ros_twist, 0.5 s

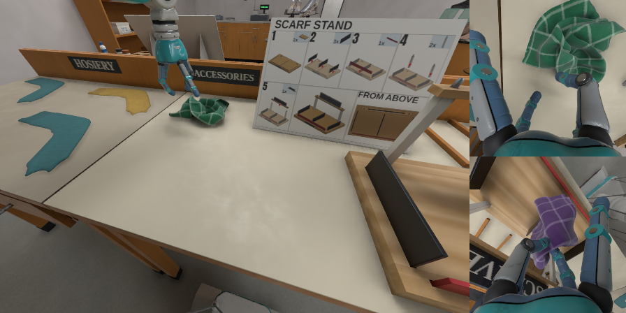R 353 -405 230, 0 -1 -100, -3 100 -1, 0, tips 0 -3 122, 84 0 118, 0 9 122, -75 0 122. L 586 323 101, -1 -1 -100, 87 -48 0, 36, tips 0 25 123, 97 0 108, 0 -25 123, -94 0 111. Base. Head 16 43. Camera 156 23 278, 70 20 -68, 28 -96 0

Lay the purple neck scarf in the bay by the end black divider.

right_twist: {linear: {x: 0.010, y: -0.137, z: -0.148}, angular: {x: 0.00, y: 0.00, z: 0.00}}
right_gripper: {position: 0.000}
right_thumb: {thumb_x: 0.000, thumb_y: 0.000, thumb_z: 0.000}
right_index: {index_x: 0.000, index_y: 0.000, index_z: 0.000}
right_middle: {middle_x: 0.000, middle_y: 0.000, middle_z: 0.000}
right_ring: {ring_x: 0.000, ring_y: 0.000, ring_z: 0.000}
left_twist: {linear: {x: 0.000, y: 0.000, z: 0.000}, angular: {x: 0.00, y: 0.00, z: 0.00}}
left_gripper: {position: 0.036}
left_thumb: {thumb_x: 0.000, thumb_y: 0.000, thumb_z: 0.000}
left_index: {index_x: 0.000, index_y: 0.000, index_z: 0.000}
left_middle: {middle_x: 0.000, middle_y: 0.000, middle_z: 0.000}
left_ring: {ring_x: 0.000, ring_y: 0.000, ring_z: 0.000}
cmd_vel: {linear: {x: 0.000, y: 0.000}, angular: {z: 0.000}}
head: {pan: 0.00, tilt: 0.00}
